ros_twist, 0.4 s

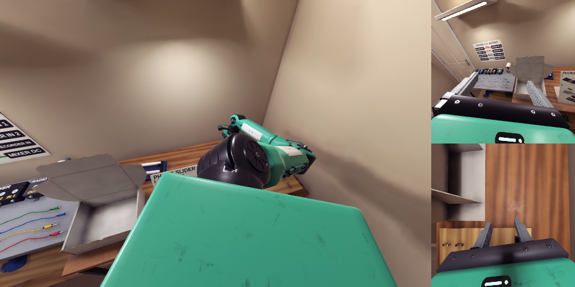R 146 -706 173, 30 27 -91, 61 -79 -4, 50. L 483 193 649, 72 -64 -27, -69 -61 -39, 110. Base. Head -78 45. Camera 69 -81 851, 15 -69 -71, -98 -21 0

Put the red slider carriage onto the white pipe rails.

right_twist: {linear: {x: -0.228, y: -0.021, z: -0.056}, angular: {x: -0.05, y: -0.05, z: 0.12}}
right_gripper: {position: 0.050}
left_twist: {linear: {x: 0.000, y: 0.001, z: 0.000}, angular: {x: 0.00, y: 0.00, z: 0.00}}
left_gripper: {position: 0.110}
cmd_vel: {linear: {x: 0.000, y: 0.000}, angular: {z: 0.000}}
head: {pan: 0.00, tilt: 0.00}
